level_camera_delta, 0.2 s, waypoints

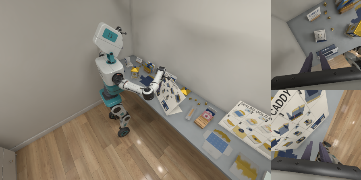R 219 883 839, 0 100 0, -64 0 -77, 29. L -237 793 1667, 0 100 0, 34 0 -94, 29. Base. Camera 1909, -2 72 69, 100 3 0

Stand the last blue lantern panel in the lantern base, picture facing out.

R499499498500500500500 L500499499 B458501459
